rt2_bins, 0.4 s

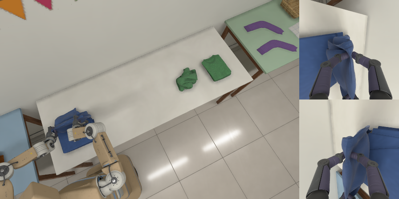R 566 -97 157, 72 1 -70, -70 -1 -72, 3, tips 0 -11 144, 0 8 143. L 563 100 157, 71 0 -70, 70 1 71, 3, tips 0 12 145, 0 -7 143. Base. Camera 27 -501 1512, 30 -12 -94, -43 -90 -2

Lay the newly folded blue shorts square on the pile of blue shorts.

0 112 128 115 127 126 128 255 128 128 128 128 128 128 112 128 115 128 126 128 255 128 128 128 128 128 128 128 128 128
